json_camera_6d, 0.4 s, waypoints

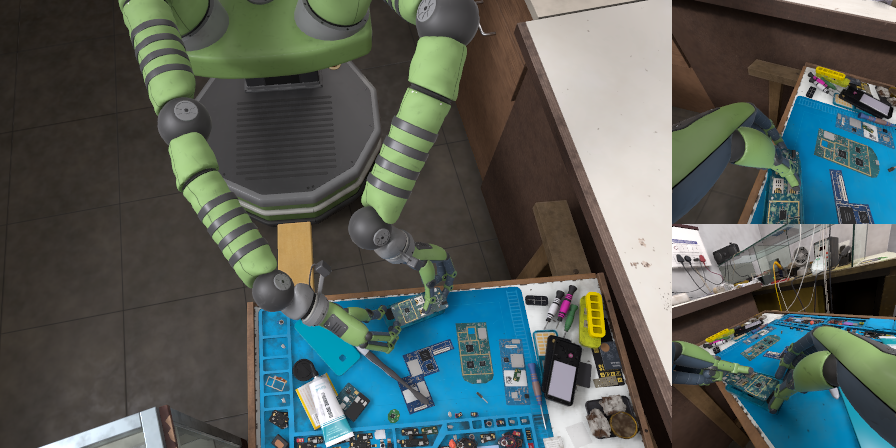R 102 191 1152, 68 1 73, 50 72 -48, 29, tips 15 18 147, 23 62 144, 6 62 144. L 200 155 1162, 20 84 50, -80 44 -42, 19, tips 16 -16 147, 15 -66 143, 6 -33 81. Camera 1153, -4 -42 -91
{"right": {"position": [0.102, 0.191, 1.152], "rotation": [0.529, -0.693, -0.490, 0.501, 0.721, -0.479], "gripper": 0.029, "thumb": [0.015, 0.018, 0.147], "index": [0.023, 0.062, 0.144], "middle": [0.006, 0.062, 0.144]}, "left": {"position": [0.200, 0.155, 1.162], "rotation": [0.572, 0.315, -0.758, -0.796, 0.437, -0.419], "gripper": 0.019, "thumb": [0.016, -0.016, 0.147], "index": [0.015, -0.066, 0.143], "middle": [0.006, -0.033, 0.081]}}

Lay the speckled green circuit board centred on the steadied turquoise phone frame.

{"right": {"position": [0.102, 0.191, 1.155], "rotation": [0.532, -0.692, -0.489, 0.502, 0.722, -0.476], "gripper": 0.031, "thumb": [0.014, 0.015, 0.147], "index": [0.023, 0.062, 0.144], "middle": [0.006, 0.066, 0.145]}, "left": {"position": [0.210, 0.151, 1.162], "rotation": [0.572, 0.315, -0.758, -0.796, 0.436, -0.419], "gripper": 0.019, "thumb": [0.015, -0.013, 0.146], "index": [0.015, -0.068, 0.144], "middle": [0.006, -0.034, 0.082]}}
